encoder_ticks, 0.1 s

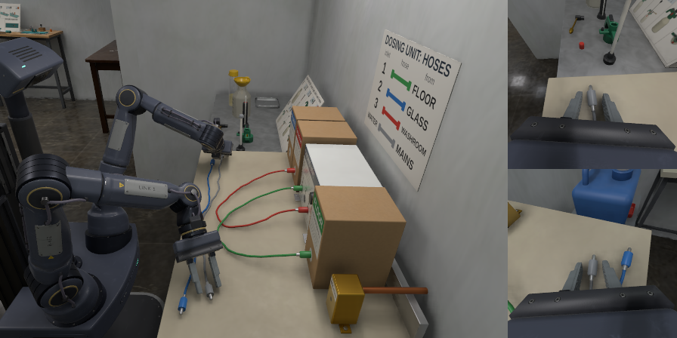R joints -41 18 -20 105 -64 77 111, 462 -260 870, 32 -68 -67, -91 -42 0, 37. L joints 27 17 36 99 -78 85 109, 458 423 871, 12 74 -67, 99 -16 0, 37. Torso joints 271. Base. Camera 528 -839 1537, 5 86 -50, 100 -3 4
1580,2257,1824,3244,1324,2920,3311,37,2352,2239,2452,3171,1155,3021,3284,37,271,0,0,2048

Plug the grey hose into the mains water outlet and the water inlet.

1582,2261,1823,3248,1322,2914,3317,37,2365,2244,2467,3174,1149,3023,3290,37,271,0,0,2048
